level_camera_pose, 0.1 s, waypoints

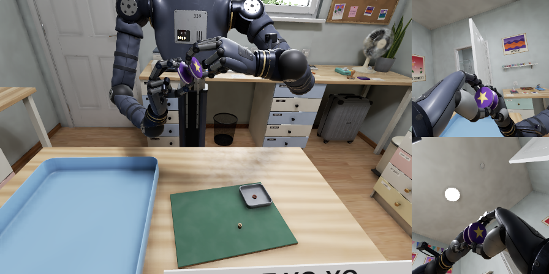R -51 156 553, 83 -49 -25, -54 -82 -19, 48, tips 16 18 123, 23 83 128, 7 80 125, -10 43 56, -22 42 51. L -15 130 541, -83 50 26, 56 72 41, 47, tips 16 -14 124, 24 -76 125, 6 -75 125, -10 -42 56, -22 -42 51. Base. Camera 504, 2 52 85, 100 -4 0
R487539388583451475446418481048t500500500i500500500m500500500r500500500l500500500 L496532385417550526556572541047t500500500i500500500m500500500r500500500l500500500 B500500500

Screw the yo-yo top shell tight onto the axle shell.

R487539389583451474450455426034t501533490i500496500m499473490 L496533385417550525549587492033t502462490i498521495m500519494r500501501l501501501
